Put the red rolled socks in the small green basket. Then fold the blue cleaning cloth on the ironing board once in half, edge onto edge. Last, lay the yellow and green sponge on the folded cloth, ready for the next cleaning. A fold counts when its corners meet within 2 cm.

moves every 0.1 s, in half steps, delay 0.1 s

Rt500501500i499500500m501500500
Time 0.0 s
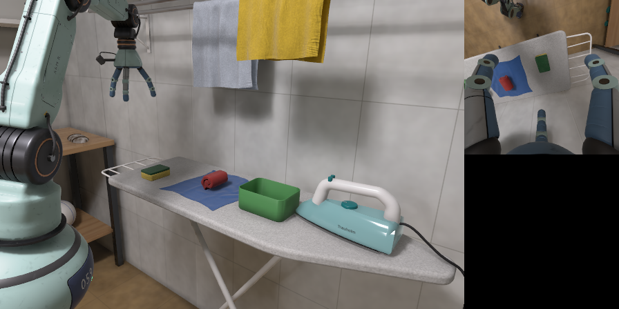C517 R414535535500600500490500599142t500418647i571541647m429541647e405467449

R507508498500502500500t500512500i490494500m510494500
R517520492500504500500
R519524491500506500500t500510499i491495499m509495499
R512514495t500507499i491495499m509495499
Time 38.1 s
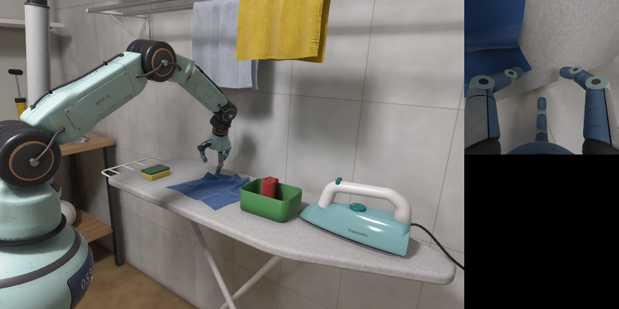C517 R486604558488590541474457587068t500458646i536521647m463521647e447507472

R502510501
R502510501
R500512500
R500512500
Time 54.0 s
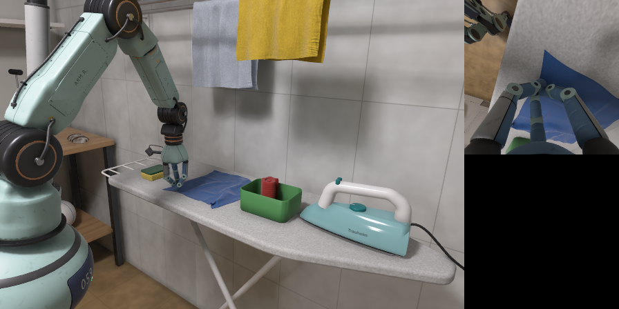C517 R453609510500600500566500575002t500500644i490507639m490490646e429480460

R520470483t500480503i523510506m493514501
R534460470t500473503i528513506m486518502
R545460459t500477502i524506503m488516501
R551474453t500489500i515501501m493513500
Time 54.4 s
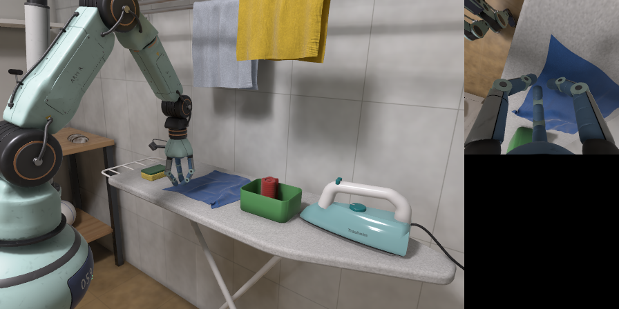C517 R460601504500600501566499575030t500475647i515517645m480505647e429476452

R557490448498500501500t500497500i507498501
R561498447i503498501
R561502447t500501500
R559506447500500500500
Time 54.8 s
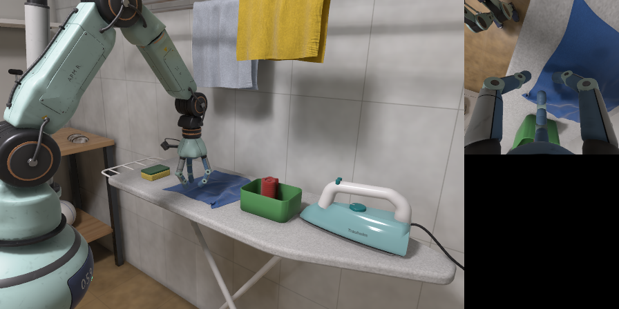C517 R473600492499600500566501575038t500472647i523515646m478513647e434475446

R556512450i500499500
R545514459t500501500
R531512472t500501500i500499500
R517506484
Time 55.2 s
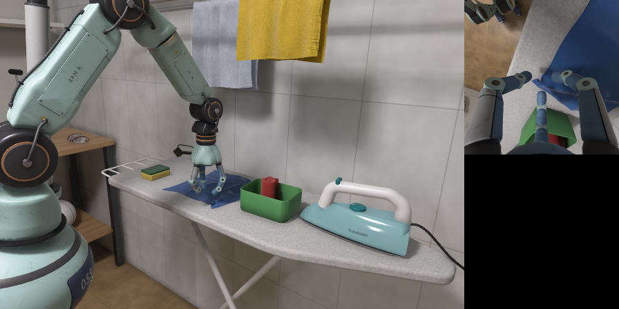C517 R483603483499600500566501575037t500473647i523514646m478513647e439477443

hold
hold
hold
R500502500
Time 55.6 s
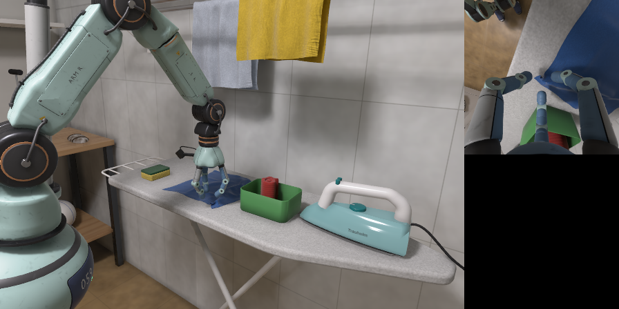C517 R483603482500600500566501575037t500474647i523513646m478513647e439477443

R500508500
R500512500
R501512498
R501510498
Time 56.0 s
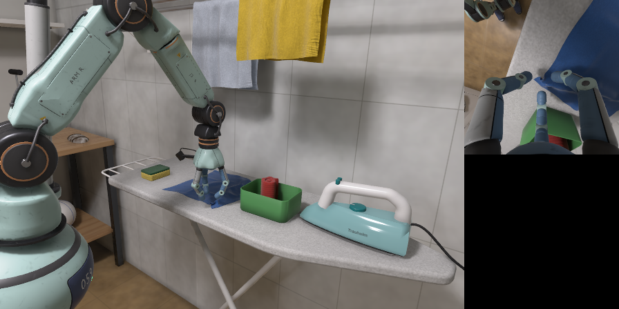C517 R483605482499600500566501575037t500474647i523513646m478513647e440478444

R501510498501498498500
R500512500
R500512500
R502510499
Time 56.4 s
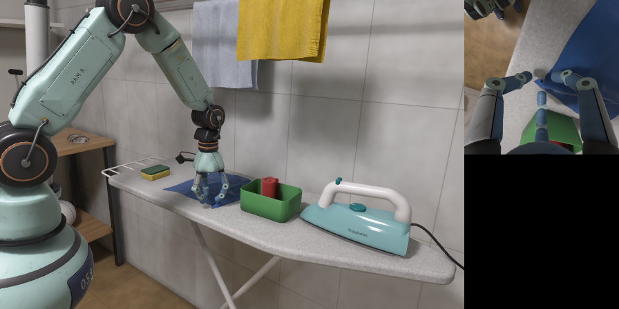C517 R483607482500600500565500576037t500474647i523513646m478513647e441479444

R501510498
R500512500
R500512500
R500512500
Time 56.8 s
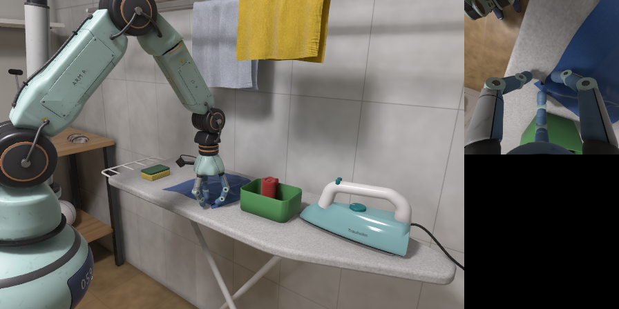C517 R484610482500600500565500576037t500474647i523513646m478513647e443480445

R500510500
R500510500
R500512500
R500500500
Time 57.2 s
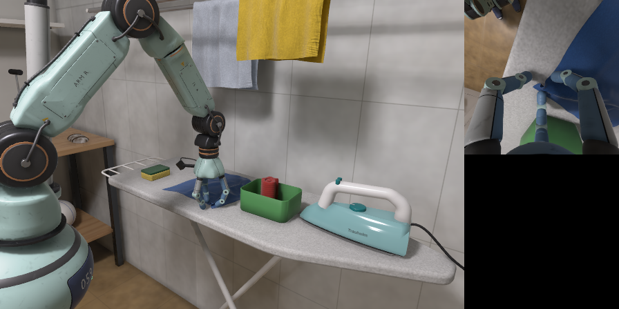C517 R484612482501600500565499576036t500474647i523513646m478513646e443481446

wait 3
Ri499500500
hold
Rt500504499i497499500m502498500
R499500502t500506499i496498500m504498500
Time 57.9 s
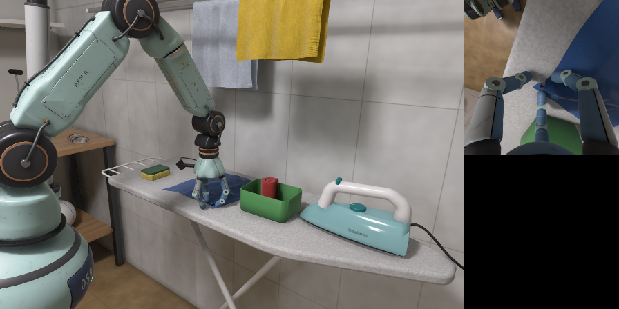C517 R484611482500600500565500576035t500474647i522513646m478513646e443481446

R497500503t500505500m504498500
R496502505t500504500i496498500m504498500
R498500506t500504500i496497500m504498500
R499500504t500505500i496497500m504498500
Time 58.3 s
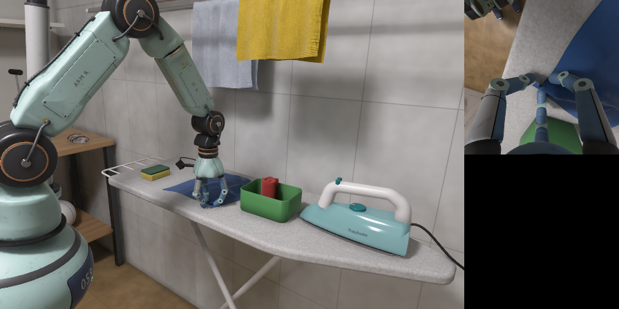C517 R483611483500600500565500576024t500481646i518511646m482510647e443481446

R499502504t500504500i496497500m504498500
R498502506t500504500i496498500m504498500
R496500505t500504500i496498500m504498500
R497500503t500504500i496498500m504498500
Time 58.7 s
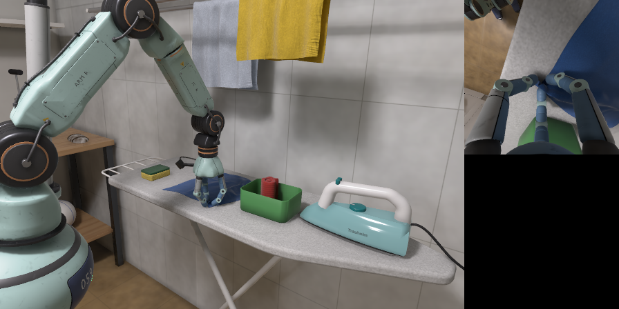C517 R483611484500600500565500576014t500486646i513508647m486508647e443481447

R499502504t500504500i496498500m504497500
R498502506t500504500i496497500m505497500
R496502505t500505500i496497500m505498500
R496504505t500505500i495497500m506498500
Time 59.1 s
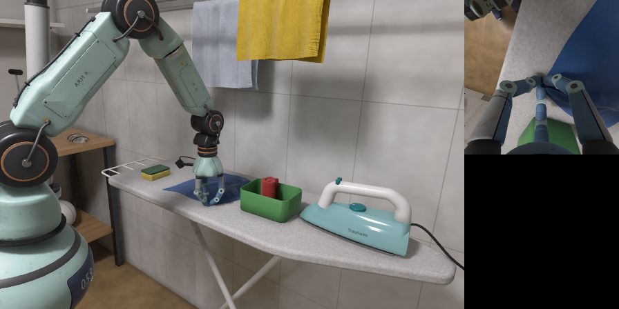C517 R483611485501600500566500576005t500491647i510505647m489505647e443481447

R496506505t500505500i495497500m502500499
Rt500506499i494497499
Rt500502499i496498499
R499504502t500511494i487492492m514493493
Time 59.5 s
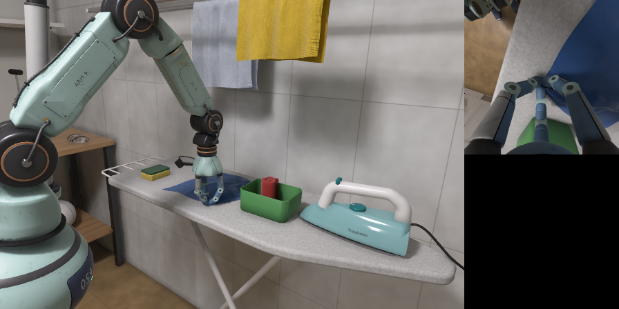C517 R482611485500600500565500576002t500492648i507504648m489505647e442481447

Rt500521487i476485481m527486482
Rt500530478i466480467m536481469
hold
Ri467481468
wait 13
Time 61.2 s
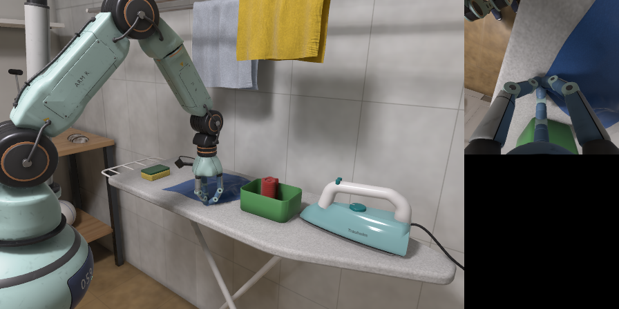C517 R482611486500600500565500576000t500493647i505503646m491504647e443481448

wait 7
R497488503
R492472506
R490464507
R492466506
R495480503
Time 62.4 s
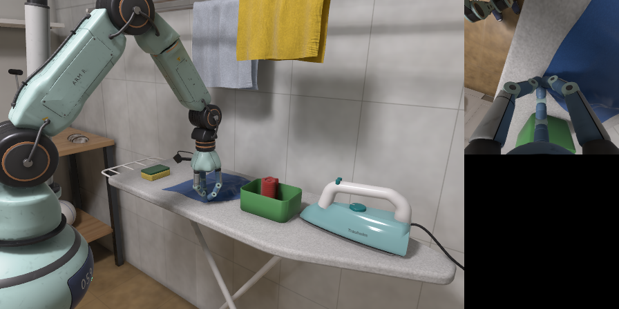C517 R481606487501600500565500576000t500493647i505503646m491504647e439478446

hold
hold
hold
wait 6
R494490505
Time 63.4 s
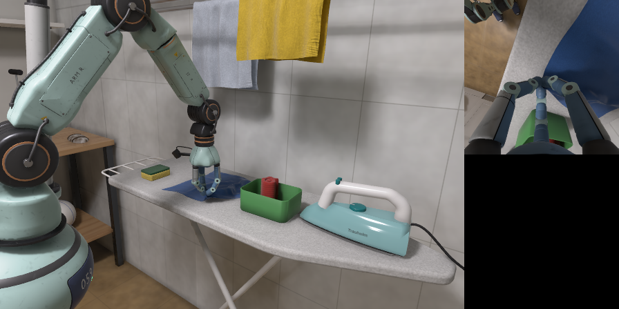C517 R480604487500600500565500576000t500493647i505503646m491504647e438478445

R488480511
R477474520
R466472530499502502500
R453480540
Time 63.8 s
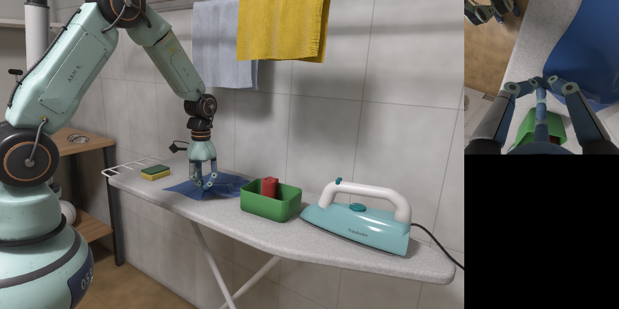C517 R475599491500600500566500575000t500493647i505503646m491504647e434475445

R444492548
R442506550
R444518548
R450532542
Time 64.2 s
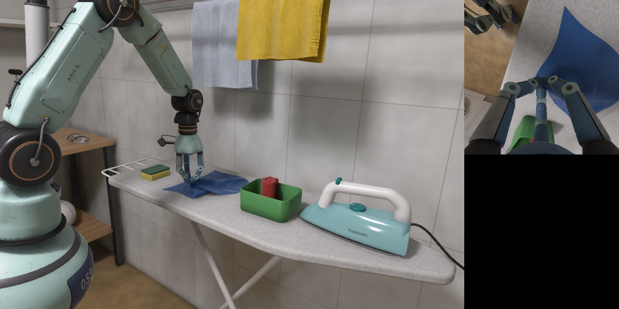C517 R463600502500600499566501575000t500493647i505503646m491504647e430476451

R458540536
R466536530
R472526523502502501500
R478516519
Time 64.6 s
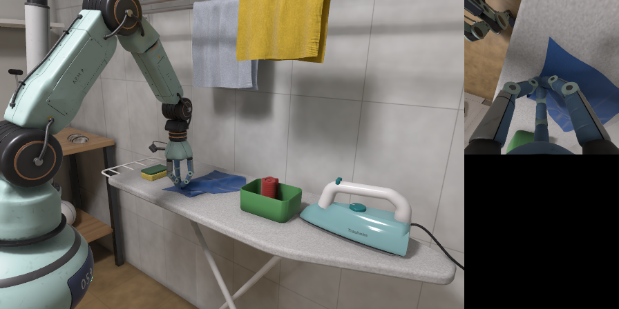C517 R456607509500600500567500575000t500493647i505503646m491504647e430479458

R481510513
R490506507
hold
hold
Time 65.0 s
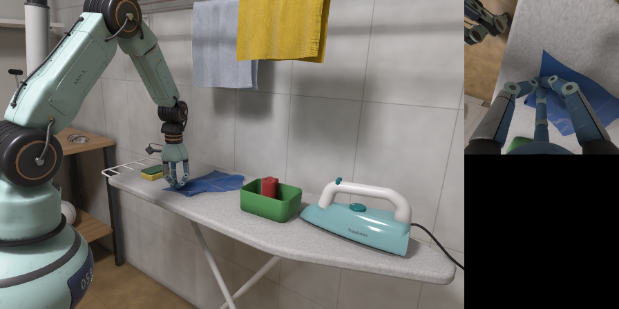C517 R453608511500600500567500575000t500493647i505503646m491504647e429480460

hold
R497500491
R490500485
R493500488
R497500495
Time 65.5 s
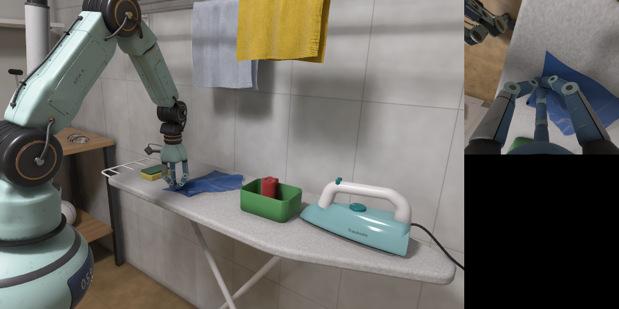C517 R452608509500600500567500575000t500493647i505503646m491504647e428479458

hold
hold
hold
Rt500525482i471484473m532483473
Rt500509492i487493488m516491488
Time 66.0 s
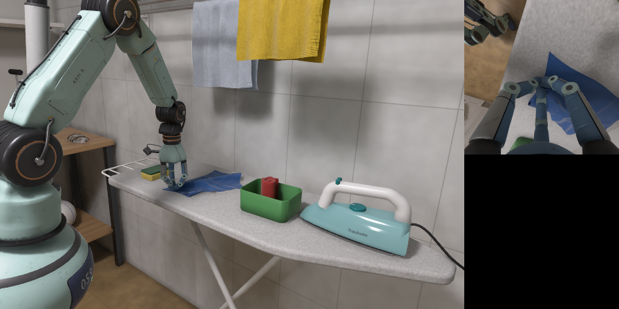C517 R452608509500600500567500575000t500493647i505503646m491504647e428479458

Rt500491498i507504498m497503498
Rt500484500i514509501m489507500
Rt500483501i516511502m487509502
Rt500490501i511508502m490507502
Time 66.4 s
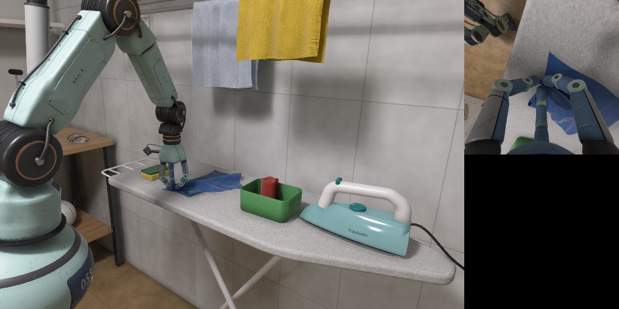C517 R452608509499600500567500575023t500479646i516509646m483509646e428479458

Ri504503501m496503501
Rt500501500
Rm501499500
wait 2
R500484500t500497501i502501500m498501500
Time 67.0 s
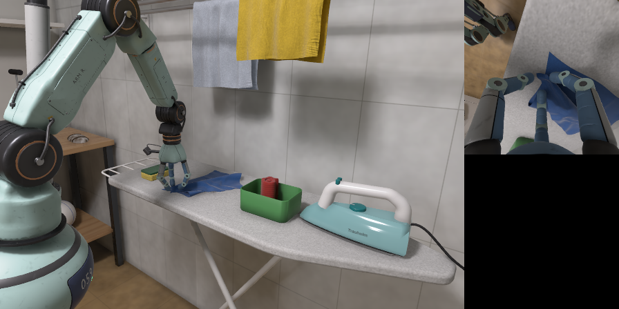C517 R452608509499600500567500575030t500477646i520512647m480511647e428479458

R504466501
R523452507500498500500t500497500
R546448514500494500500
R575464522500486500500
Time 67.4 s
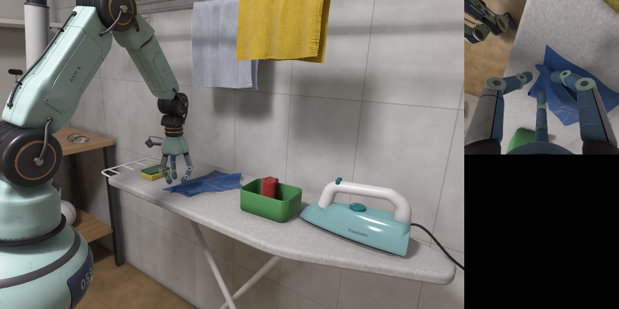C517 R457599510500600500565500576035t500474646i522513647m478513647e428476455

R596486528500480500500
R607500532500476500500
R609502532500474500500
R609502532501472498500
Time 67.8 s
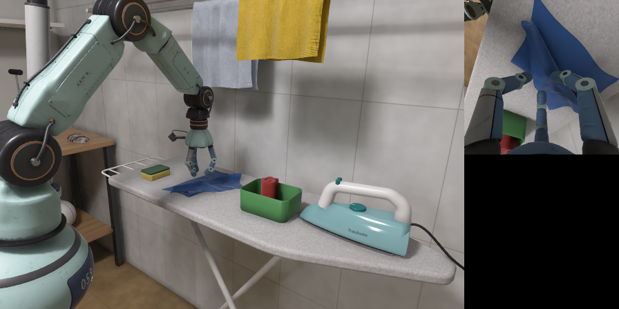C517 R479597516499600500551501586036t500474646i522513647m478513647e438485459

R606506531501474498500
R594518528501482498500
R579528523501488498500
R554530516
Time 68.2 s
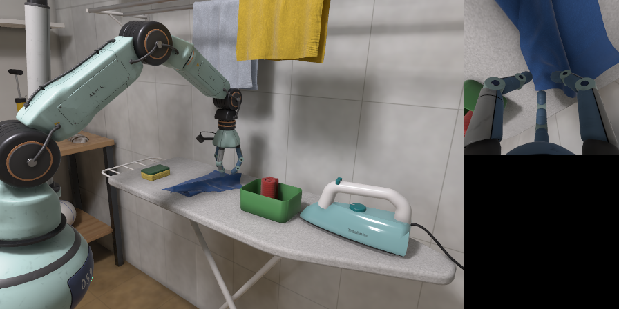C517 R500601522499600500537501593036t500474646i522513647m478513647e449499465

R531526509
R513516504501500498500
hold
R499500502
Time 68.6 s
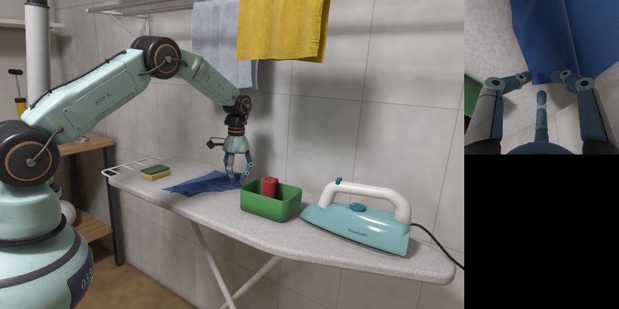C517 R505604523500600500537501593036t500474646i522513647m478513647e451504466

hold
hold
R503502503500498500500
R507506504500496500500
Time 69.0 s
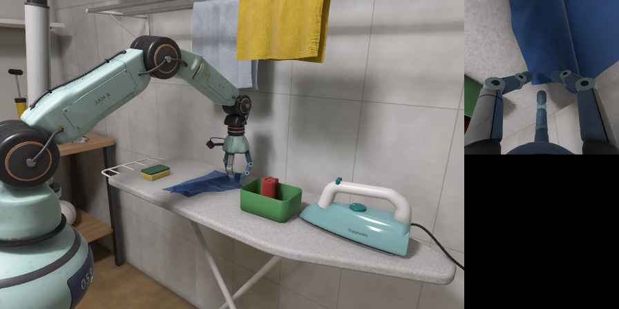C517 R505604523500600500536500593036t500474646i522513647m478513647e451504466

R507508504500496500500
R507506504500496500500
R507506504500496500500
R508506507500496500500
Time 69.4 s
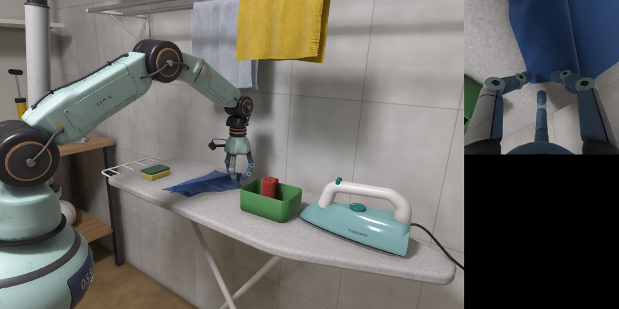C517 R506606524500600500533500594036t500474646i522513647m478513647e452507467

R508506507501496498500
R508506507501496498500
R507506506500496500500
R507508504500496500500
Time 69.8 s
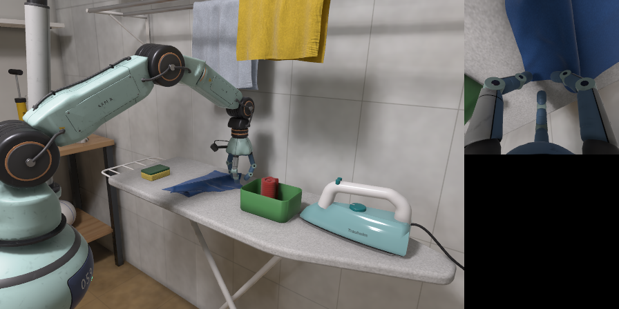C517 R508607525500600500530500595036t500474646i522513647m478513647e453509468

R509506505502496501500
R507506504
R502510501
R500512500
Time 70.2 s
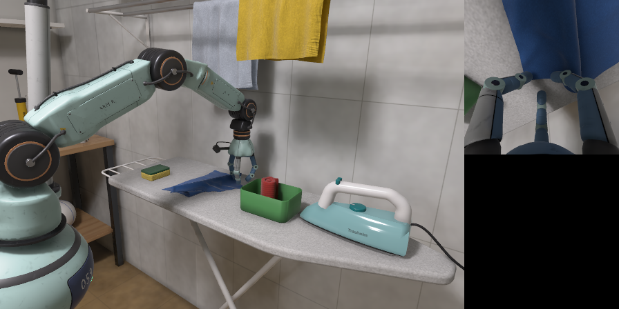C517 R509609526500600500529500596036t500474646i522513647m478513647e454512469

R500512500
R500512500
R500510500
R500510500
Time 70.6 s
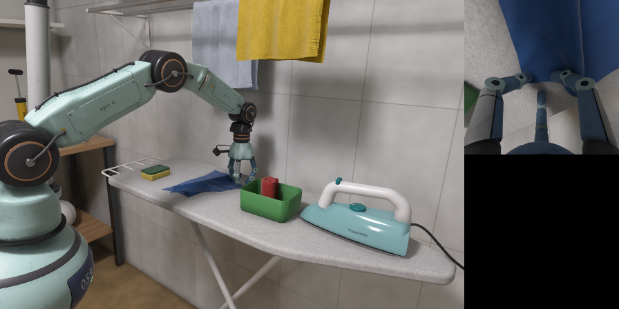C517 R509611526500600500529500596036t500474646i522513647m478513647e454513469

R500512500
R500500500
hold
hold
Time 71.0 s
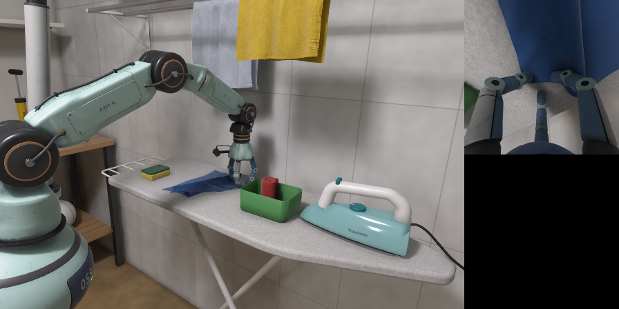C517 R509611526500600500529500596036t500474646i522513647m478513647e455513469

hold
hold
hold
Rt500504500i496497500m504498500
R499502502498500499500
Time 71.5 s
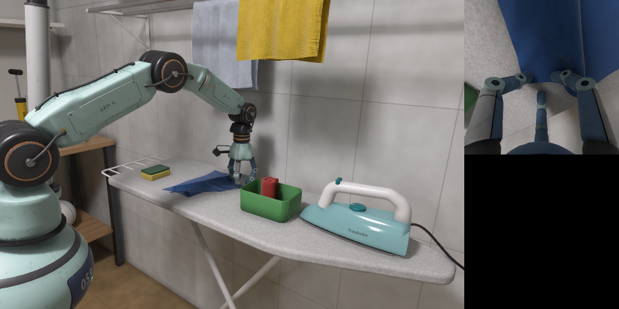C517 R509611526500600500529500596034t500475646i522513647m479512647e455513469

R497504503t500504500i495497500m504497500
R497506503t500504500i495497500m504497500
R497506503t500504500i495497500m504497500
R497506503t500504500i498499500m505498500
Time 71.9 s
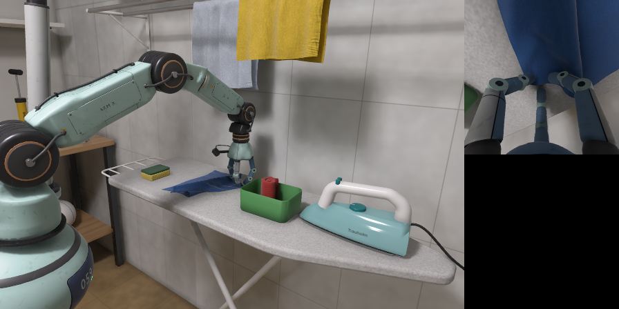C517 R509611527500600500529500596023t500480646i517510647m484509647e454513470

R497506503t500504500i501500500m505498500
R497506503t500504500i501501500m505498500
R496506505t500504500m505497500
R496508507t500505500m505497500
